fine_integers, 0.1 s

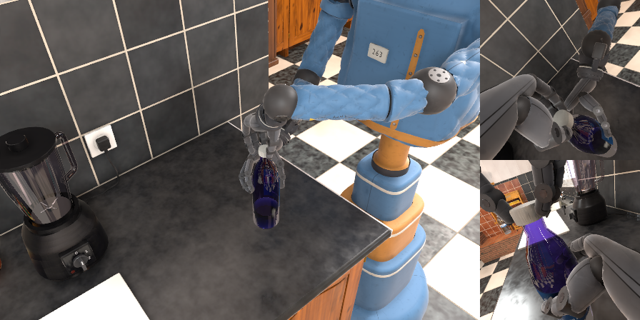R 550 -49 140, 42 69 -59, 86 -52 0, 65, tips 17 7 124, 27 87 124, 6 90 124, -16 86 121. L 551 -48 264, 0 0 -100, 25 97 -1, 23, tips 17 -26 123, 25 -67 125, 6 -65 125, -14 -59 121. Camera 1073 535 879, -47 -61 -64, -77 64 -5
55001,-4909,14050,-21512,-12141,-10872,6516,1706,652,12363,2719,8654,12441,560,8982,12431,-1608,8602,12131,55116,-4840,26447,-4035,-31134,76,2328,1687,-2618,12328,2529,-6655,12493,560,-6536,12452,-1367,-5926,12105

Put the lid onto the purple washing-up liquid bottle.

55019,-4907,13933,-21506,-12134,-10828,5052,2025,4479,11658,2523,6406,12169,560,7682,12348,-1607,8080,12111,55166,-4783,26401,-4018,-31152,-12,911,1787,-3518,12128,2529,-6056,12393,560,-6236,12352,-1386,-5992,12109
